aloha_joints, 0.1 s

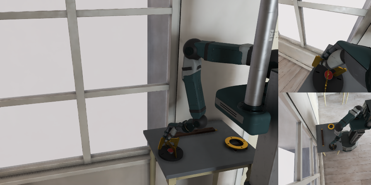R joints -38 81 115 -68 44, 401 305 104, 3 55 -83, 100 6 8, 0, tips 15 40 124, 21 51 126, 4 53 124. Torso joints 874. Camera -709 718 863, 90 -22 -38, -24 -97 -1
[-0.655, 1.419, 1.999, -1.181, 0.774, 0.00, 0.015, 0.040, 0.124, 0.021, 0.051, 0.126, 0.004, 0.053, 0.124, 0.874]

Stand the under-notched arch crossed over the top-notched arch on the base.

[-0.657, 1.431, 1.988, -1.183, 0.775, 0.00, 0.020, 0.076, 0.104, 0.018, 0.022, 0.109, 0.005, 0.042, 0.118, 0.874]
